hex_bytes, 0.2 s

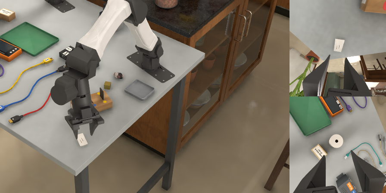R -569 985 1681, -4 90 -44, -78 -30 -55, 75. L -134 1070 1021, 14 92 -37, 93 1 37, 44. Camera 1912, 3 66 75, 100 -5 0

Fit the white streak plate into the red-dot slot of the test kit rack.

80080080080080080000081F7F28447EC81A7E072C
